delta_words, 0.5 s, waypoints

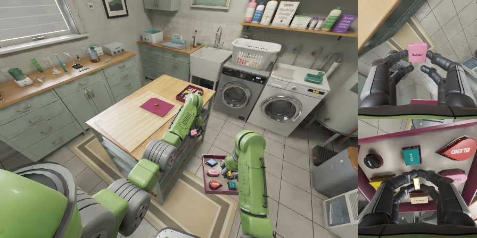R 248 631 272, 0 100 0, -99 0 14, 0, tips 19 -6 143, 18 7 144, -18 12 146, -18 -13 146. L 104 645 529, 11 99 3, 96 -11 26, 33, tips 18 24 147, 18 -25 147, -18 -15 144, -18 15 144. Base. Head 15 45. Camera 751, 1 70 72, 100 -1 0

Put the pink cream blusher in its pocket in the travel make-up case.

R left 1 away 6 tipaway 0t499506497i500488493m500482491r500519491 L left 2 down 4 away 7 tipaway 0 close 14t500497499i500505499m500495502r500505502 B588438548
